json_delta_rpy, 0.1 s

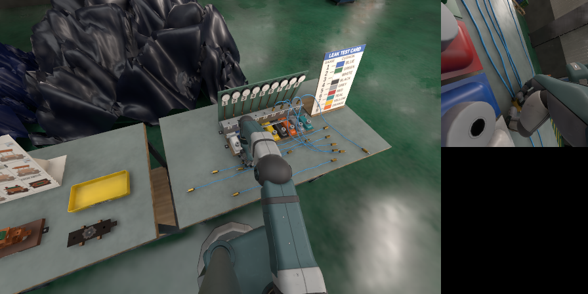R 198 517 796, -38 -2 -92, 23 -97 -8, 7, tips 17 34 105, 18 68 103, 7 43 74. Base. Head 70 60. Camera -39 233 1566, 17 47 -86, 94 -34 0

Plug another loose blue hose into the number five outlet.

{"arm": {"grip": 0.00, "thumb": {"thumb_x": 0.9, "thumb_y": 8.2, "thumb_z": -4.3}, "index": {"index_x": 1.0, "index_y": -5.9, "index_z": -3.2}}}
